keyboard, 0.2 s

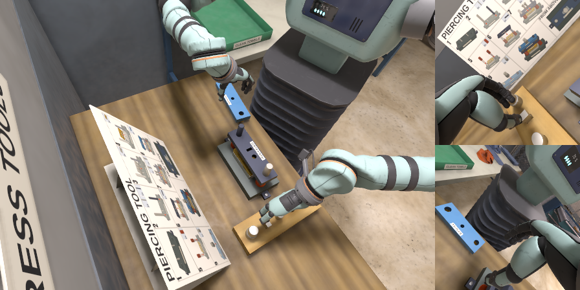R 92 551 519, 0 100 0, 88 0 48, 65, tips 13 1 104, 20 78 106, 5 78 105. L 190 634 203, 0 100 1, 88 -1 48, 21, tips 13 -22 105, 20 -56 106, 5 -56 105. Base. Camera 741, 7 85 53, 100 -9 0

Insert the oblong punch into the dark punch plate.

R> x1 L> f14 s6 q2
